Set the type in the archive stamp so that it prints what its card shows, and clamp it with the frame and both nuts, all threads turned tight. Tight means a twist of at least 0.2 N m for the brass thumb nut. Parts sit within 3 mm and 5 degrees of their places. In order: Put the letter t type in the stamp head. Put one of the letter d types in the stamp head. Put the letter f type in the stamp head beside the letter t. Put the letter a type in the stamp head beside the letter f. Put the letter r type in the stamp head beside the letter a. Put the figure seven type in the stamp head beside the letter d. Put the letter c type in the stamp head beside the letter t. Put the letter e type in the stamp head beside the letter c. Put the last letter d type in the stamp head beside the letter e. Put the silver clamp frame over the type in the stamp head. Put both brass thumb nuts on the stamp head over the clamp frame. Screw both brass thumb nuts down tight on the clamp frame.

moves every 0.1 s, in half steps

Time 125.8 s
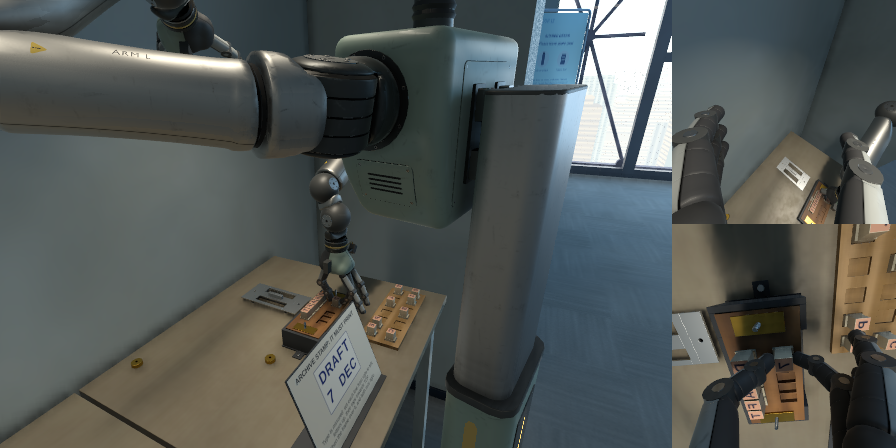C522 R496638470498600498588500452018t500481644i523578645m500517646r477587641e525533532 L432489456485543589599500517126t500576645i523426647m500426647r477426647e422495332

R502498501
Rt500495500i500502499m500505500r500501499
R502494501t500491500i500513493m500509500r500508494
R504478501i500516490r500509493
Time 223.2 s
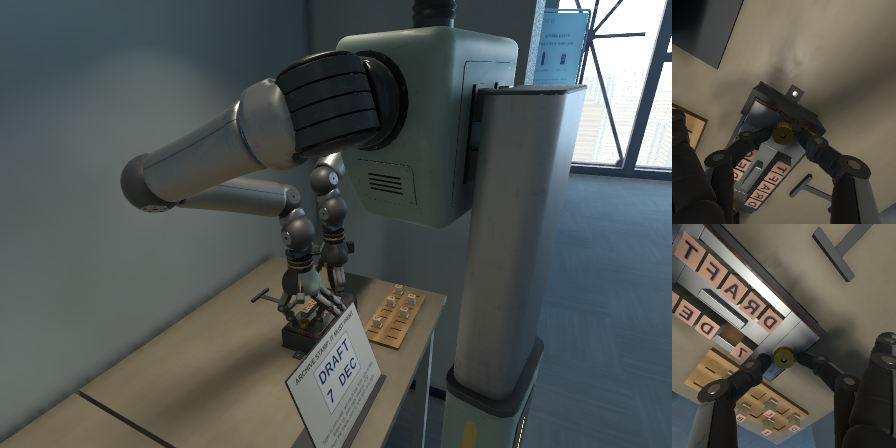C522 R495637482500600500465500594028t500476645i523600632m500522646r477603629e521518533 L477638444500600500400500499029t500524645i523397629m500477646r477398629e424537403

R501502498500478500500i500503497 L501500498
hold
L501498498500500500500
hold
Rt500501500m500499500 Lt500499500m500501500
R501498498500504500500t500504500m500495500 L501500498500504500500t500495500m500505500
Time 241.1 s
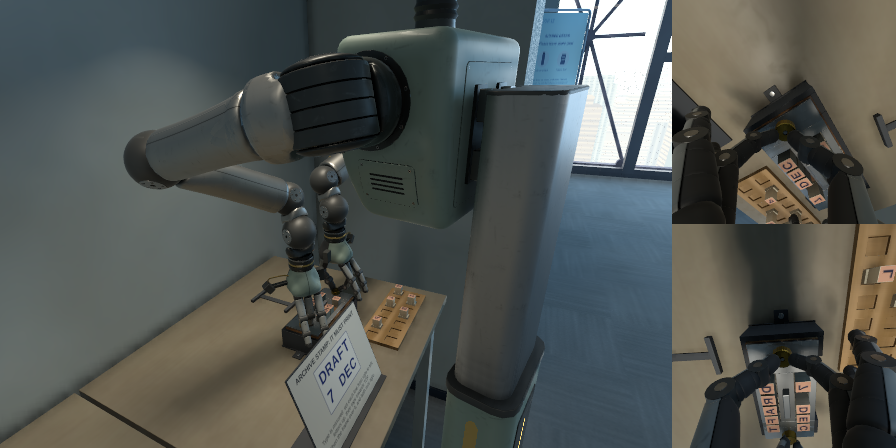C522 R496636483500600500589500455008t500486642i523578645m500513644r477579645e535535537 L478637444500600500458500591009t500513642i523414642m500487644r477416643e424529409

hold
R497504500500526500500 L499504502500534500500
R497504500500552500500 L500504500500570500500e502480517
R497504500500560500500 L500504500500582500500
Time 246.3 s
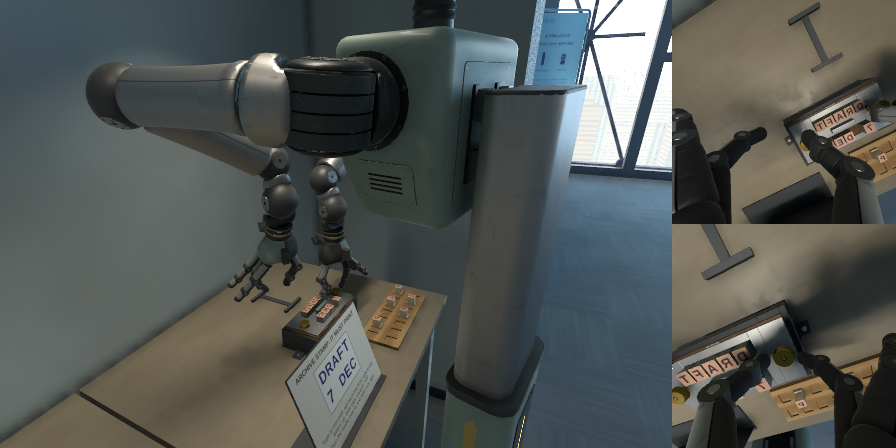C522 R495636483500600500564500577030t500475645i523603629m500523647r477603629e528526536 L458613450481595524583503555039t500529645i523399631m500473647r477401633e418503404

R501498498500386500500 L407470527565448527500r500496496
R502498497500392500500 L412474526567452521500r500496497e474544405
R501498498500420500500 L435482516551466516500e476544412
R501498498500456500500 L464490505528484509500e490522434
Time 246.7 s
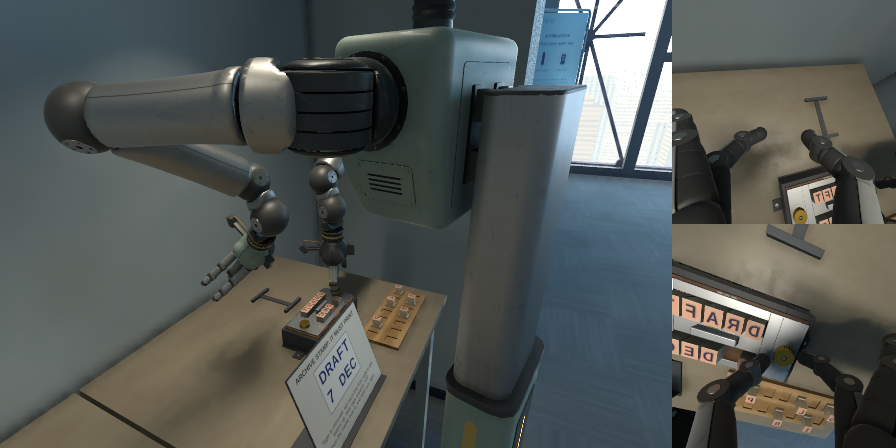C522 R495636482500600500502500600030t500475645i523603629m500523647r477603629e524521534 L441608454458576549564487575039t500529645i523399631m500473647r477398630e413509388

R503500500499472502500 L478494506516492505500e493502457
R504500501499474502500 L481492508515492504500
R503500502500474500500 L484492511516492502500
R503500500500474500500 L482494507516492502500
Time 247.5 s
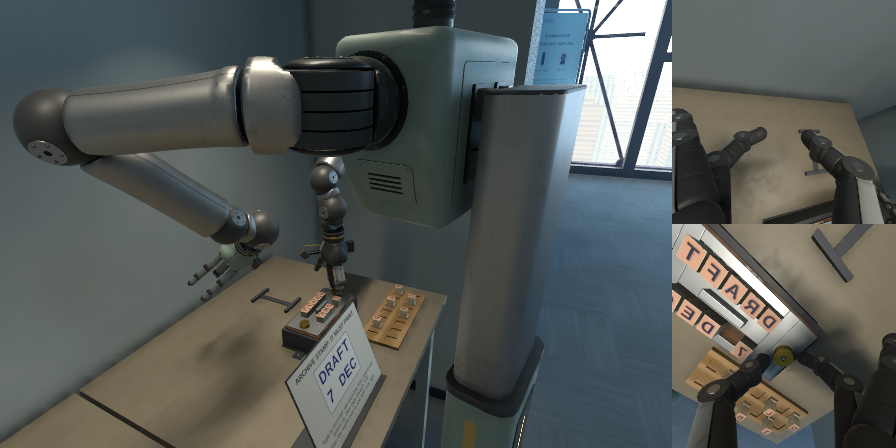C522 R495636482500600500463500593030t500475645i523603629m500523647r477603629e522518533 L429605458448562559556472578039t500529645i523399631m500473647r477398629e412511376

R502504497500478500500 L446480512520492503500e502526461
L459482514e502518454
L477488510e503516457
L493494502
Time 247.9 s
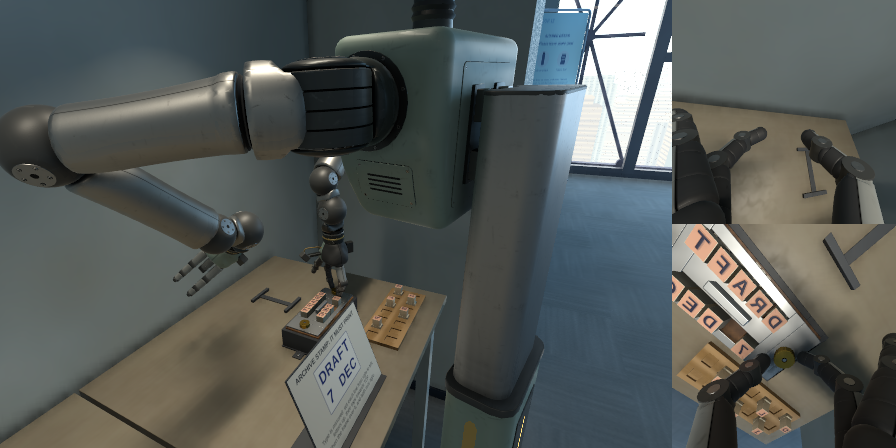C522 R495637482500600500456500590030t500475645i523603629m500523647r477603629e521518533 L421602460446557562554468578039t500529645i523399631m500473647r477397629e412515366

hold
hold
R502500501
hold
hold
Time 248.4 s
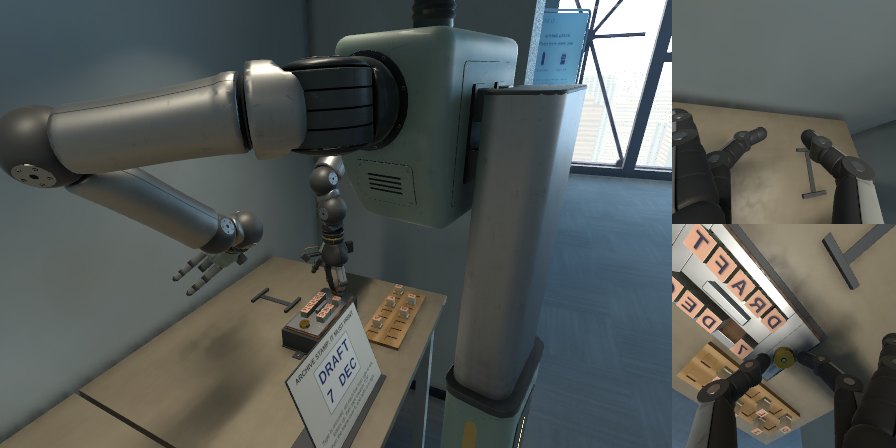C522 R495637482500600500456500590030t500475645i523603629m500523647r477603629e521518533 L421602460446557562554467577039t500529645i523399631m500473647r477397629e412515366

hold
hold
L506498502
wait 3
Rt500504500m500496500
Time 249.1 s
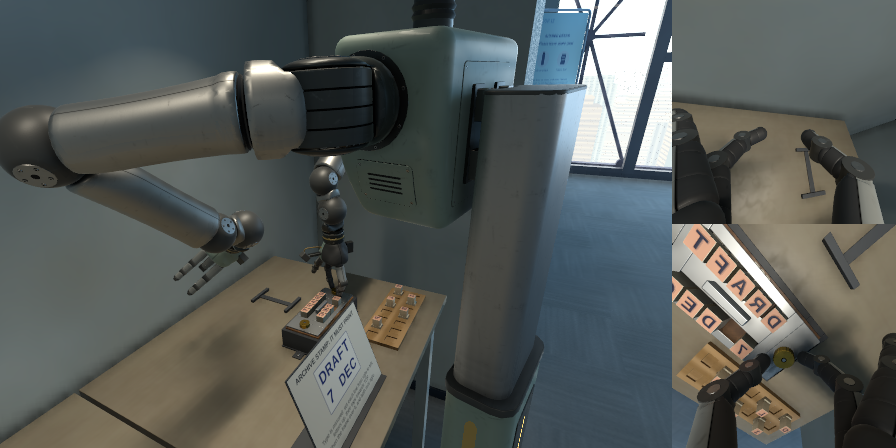C522 R495637482500600500456500590030t500475645i523603629m500523647r477603629e521518533 L422602461446557562554467577039t500529645i523399631m500473647r477397629e412515366

R503498500t500507500m500492500
Rt500510500m500494500
Rt500505500m500497500
Rt500506497i500499501m500488495r500499501
Rt500518491i500495504m500469484r500497503
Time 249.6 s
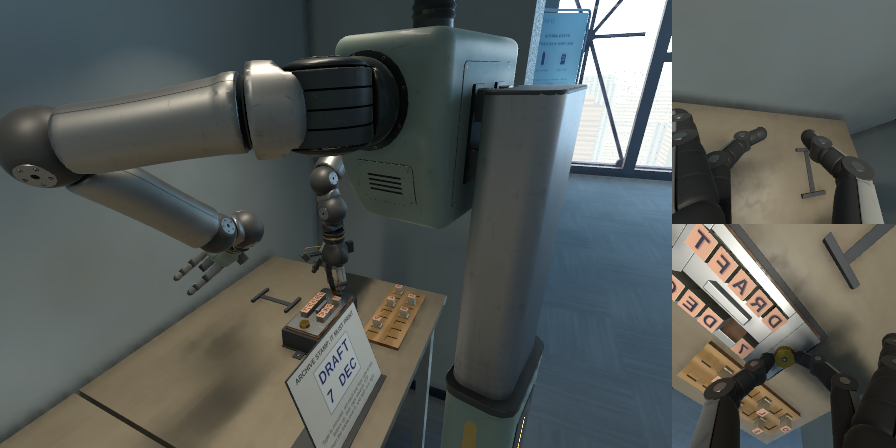C522 R495637482500600500456500590021t500480645i523602629m500519647r477603629e521518533 L422602461446557562554467577039t500529645i523399631m500473647r477397629e412515366

Rt500529484i500494505m500455471r500494505
Rt500531482i500494505m500454468r500492506
Rt500531483i500494505r500494505
Rt500525486i500494505m500461473r500494505 L504500498
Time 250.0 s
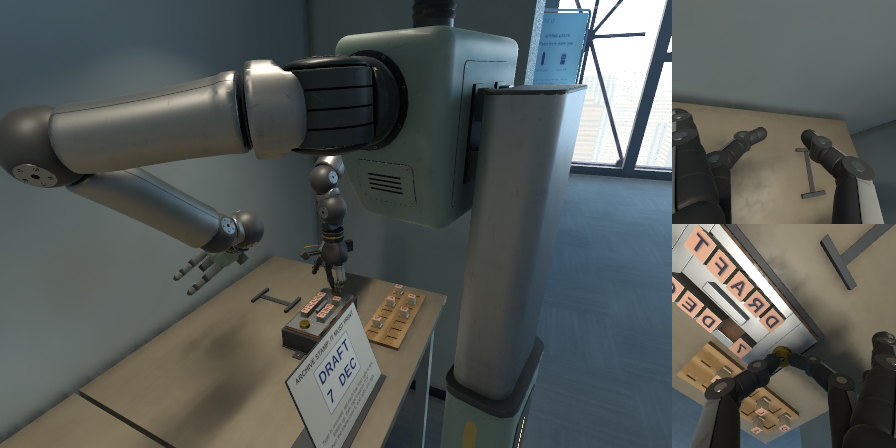C522 R495636482500600500456500590008t500486642i523596635m500512644r477595635e522517533 L422602461446557562554467577039t500529645i523399631m500473647r477397629e412515366

R504504498500504500500t500526485i500493505m500460471r500493505
R504504498500510500500i500493504r500495504
R504506498500524500500
R504506498500544500500i500494503r500497502
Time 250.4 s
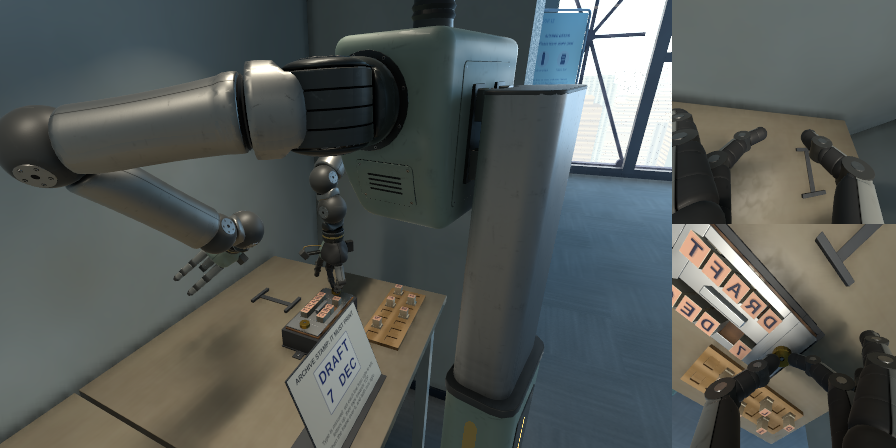C522 R495636482500600500464500593008t500486642i523587640m500512644r477590640e522518534 L422602460446557562554467577039t500529645i523399631m500473647r477397629e412515366

R504504498500542500500i500493504r500498501
R504504498500524500500
Ri500494503r500499501
Rr500497502
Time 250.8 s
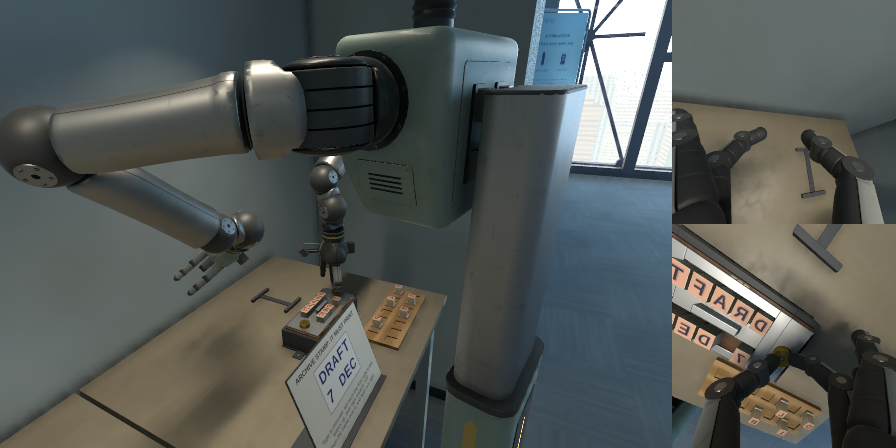C522 R495636483500600500481499598008t500486642i523580645m500512644r477588641e523519534 L422602461446557562554467577039t500529645i523399631m500473647r477397629e412515366

Rr500498501
R502506497498514499500r500501499
R502506497498530499500r500501499
R502504497500532500500r500498501
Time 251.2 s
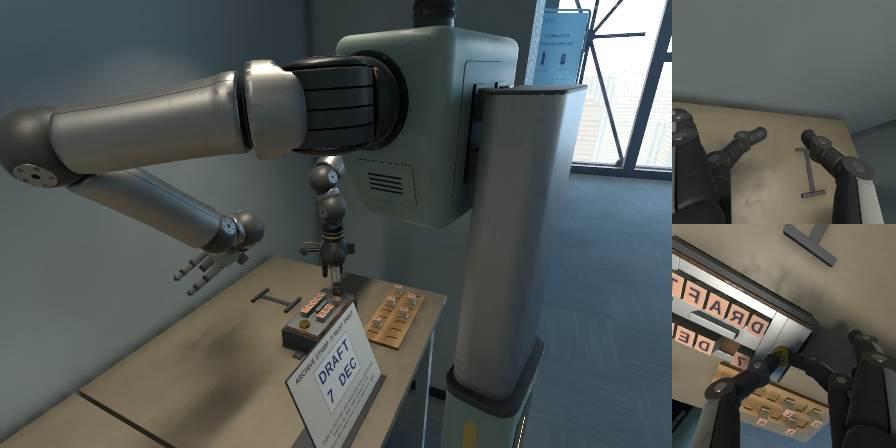C522 R495636483500600500489500599008t500486642i523578645m500512644r477586641e524520534 L422602461446557562554467577039t500529645i523399631m500473647r477397629e412515366

R502504497500520500500
hold
Rr500497501
hold
Rt500523488i500502499m500463476r500501499
Rt500509496i500511494m500481490r500510494
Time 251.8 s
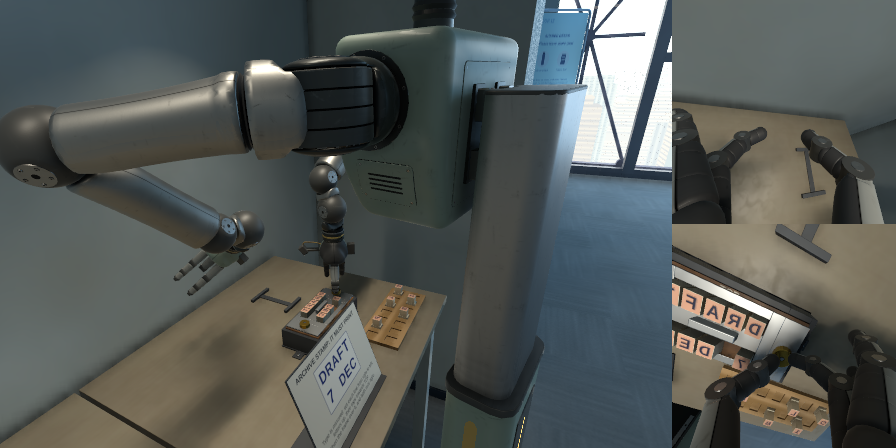C522 R495636483500600500496500600009t500486642i523578645m500512645r477582643e524520534 L422602461446557562554467577039t500529645i523399631m500473647r477397629e412515366

Rt500492501i500517490m500505500r500516490
Rt500485502i500517489m500515502r500518487
Rt500483503i500514490m500517503
R504504495t500481504i500509493m500514502
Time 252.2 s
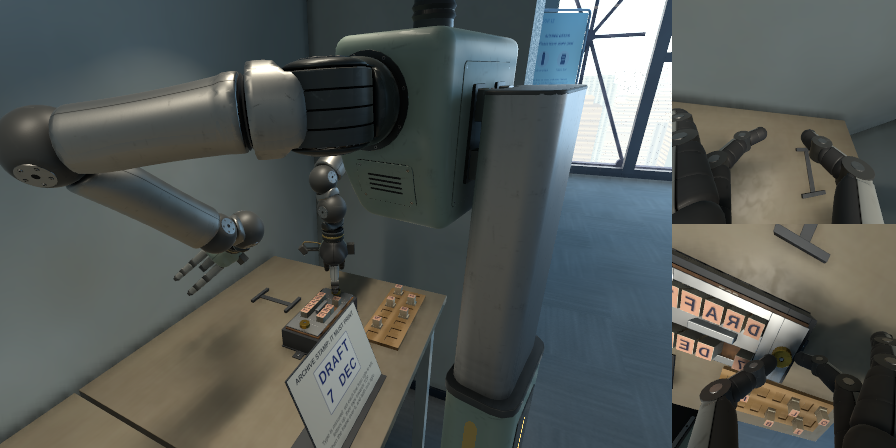C522 R495636483500600500498500600026t500479643i523598633m500523646r477600631e524521535 L422602461446557562554467577039t500529645i523399631m500473647r477397629e412515366

Rt500484503m500505500
Rt500496501m500501500
R502498497i500501499m500499500
R502496497
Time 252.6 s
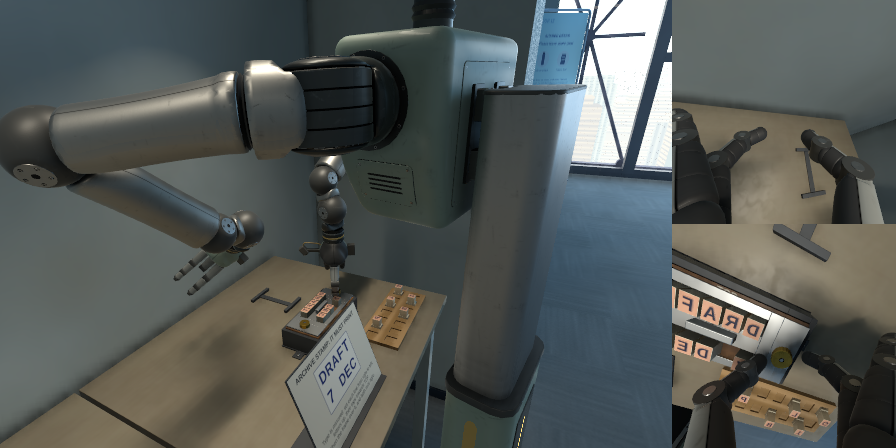C522 R495637483500600500498500600039t500471645i523602630m500528647r477603629e524521534 L422602461446557562554467577039t500529645i523399631m500473647r477397629e412515366

R502488497m500499500
R502480497
R501470498
R500464500t500501500
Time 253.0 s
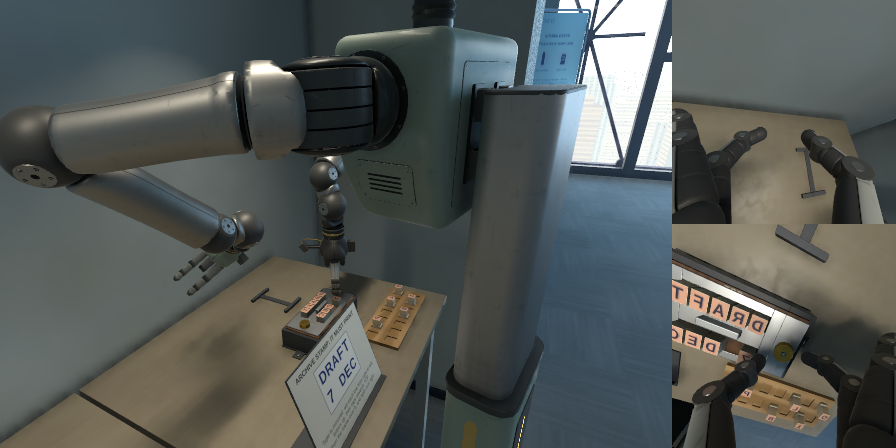C522 R495633482500600500498500600040t500469645i523601630m500527647r477603629e524519535 L422602460446557562554467577039t500529645i523399631m500473647r477397629e412515366

R501452506
R495440516
R487432533506510509500
R479436554515524526500e536452525
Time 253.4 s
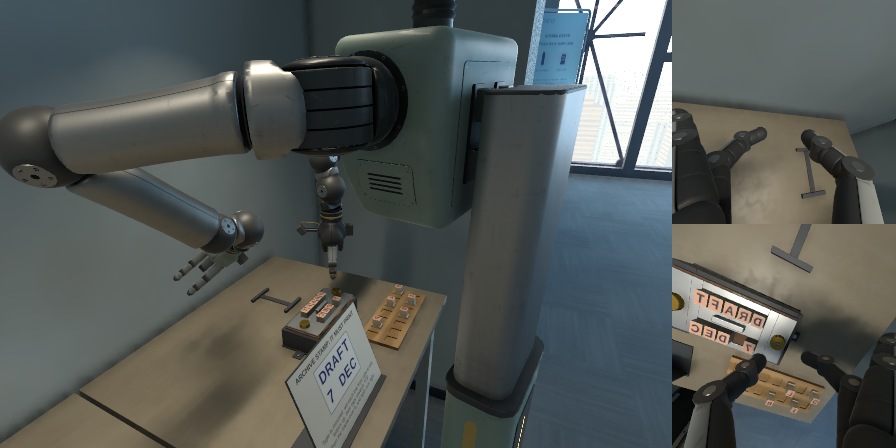C522 R493621486497600501501499600039t500470645i523601630m500527647r477603629e528510538 L422602461446557562554467577039t500529645i523399631m500473647r477397629e412515366

R472446569520538543500e548464529
R472458574522548554500e549486527
R470468573520550563500
R468476571515550569500
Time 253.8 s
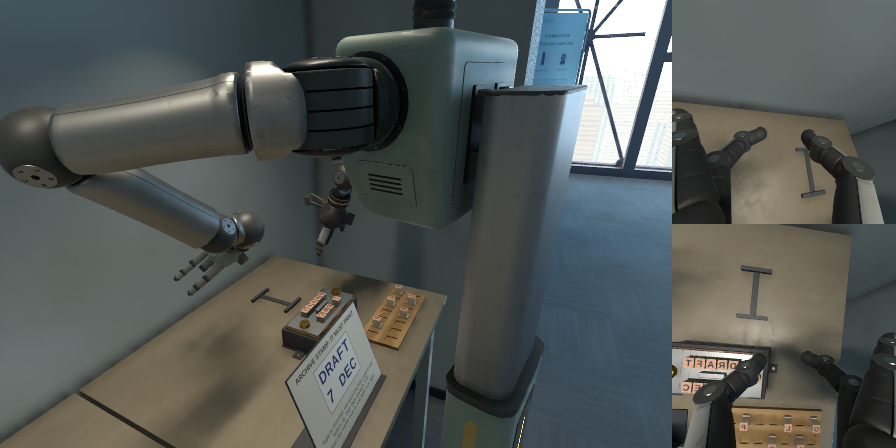C522 R487612500469593519531490595039t500470645i523601630m500527647r477603629e539506544 L422602461446557562554467577039t500529645i523399631m500473647r477397629e412516366

R474482561510540560500
R486488542505524539500e576530522
R492492524502512524500e565518514
R492494517501508518500e550508510
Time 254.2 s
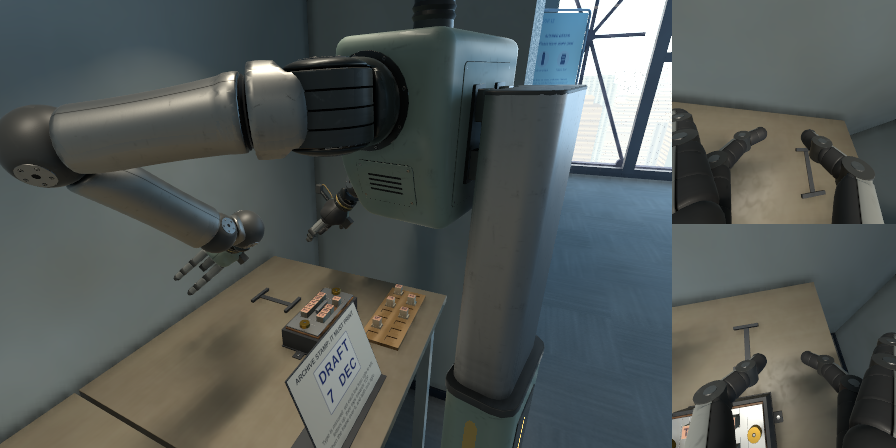C522 R481608513444574536556502583039t500470645i523601630m500527647r477603629e554512548 L422602461446557562554467577039t500529645i523399631m500473647r477397629e412516366

R492492517501508518500
R490492517501508518500
R488492519501508518500e481478498 Le499502502
R487490520500508520500e500508500
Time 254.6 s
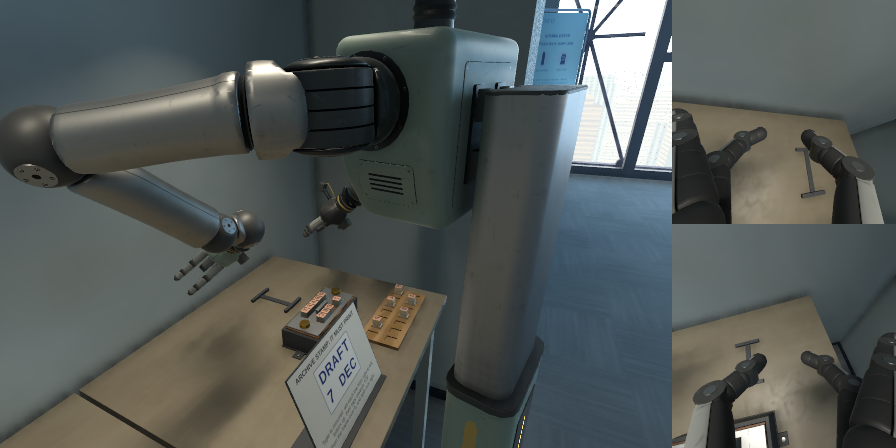C522 R479607517437567540560508580039t500470645i523601630m500527647r477603629e556509549 L422602461446557562554467577039t500529645i523399631m500473647r477397629e412516366

R484486531500510520500e522532504
R483482542501510521500e529538502
R485482539501506516500e525518504
R488484529e526500505
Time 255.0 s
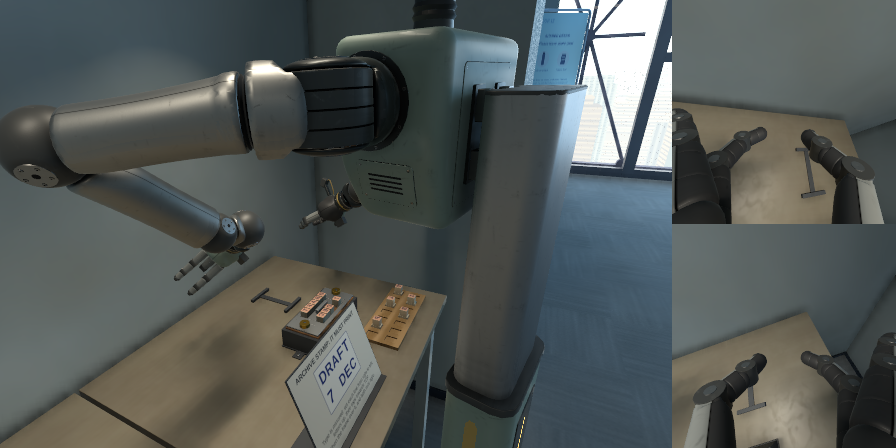C522 R476604525432558545563516576039t500470645i523601630m500527647r477603629e562515549 L422602461446557562554467577039t500529645i523399631m500473647r477397629e412516366

R492488514
R496496505500500503500
R501498498
hold
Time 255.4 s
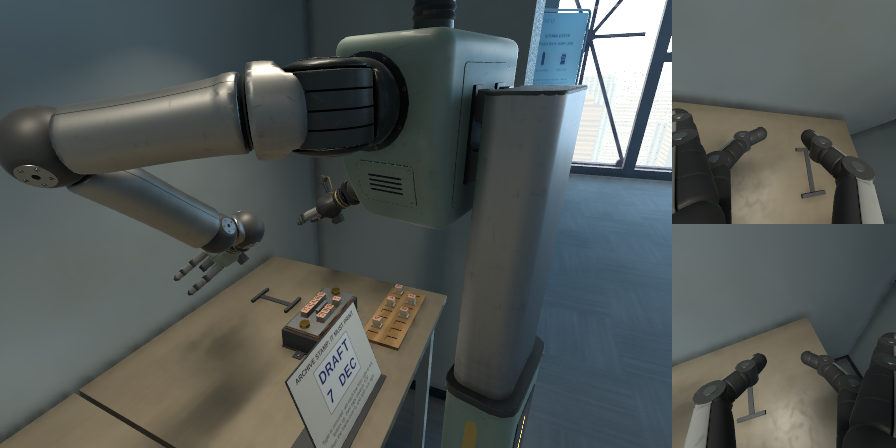C522 R475602527431557545563517576039t500470645i523601630m500527647r477603629e564514550 L422602461446557562554467577039t500529645i523399631m500473647r477397629e412516366

hold
hold
hold
hold
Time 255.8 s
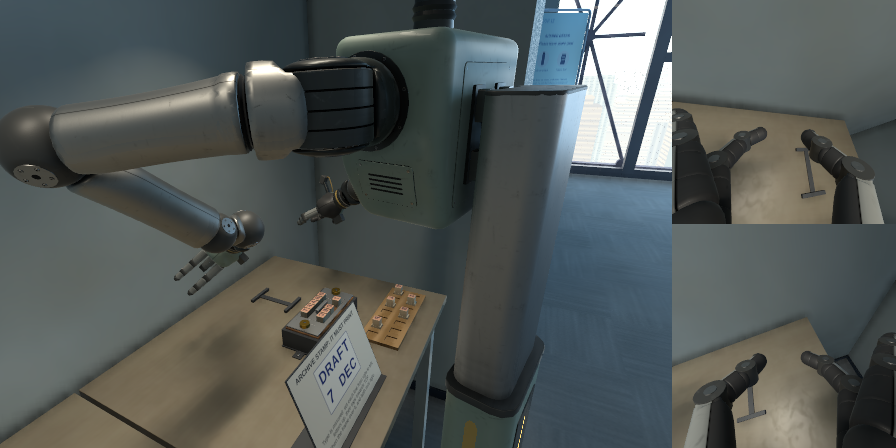C522 R475602527431557545563517576039t500470645i523601630m500527647r477603629e563514550 L422602461446557562554467577039t500529645i523399631m500473647r477397629e412516366

hold
hold
hold
hold
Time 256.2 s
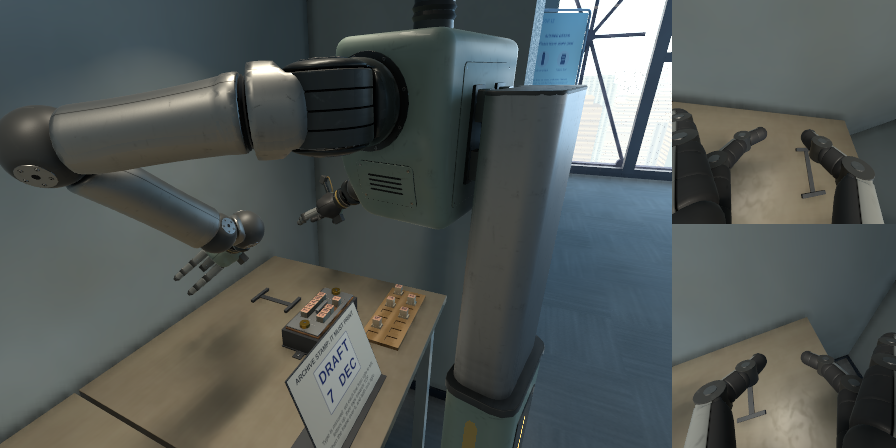C522 R475602527431557545563517576039t500470645i523601630m500527647r477603629e563514550 L422602461446557562554467577039t500529645i523399631m500473647r477397629e412516366

done
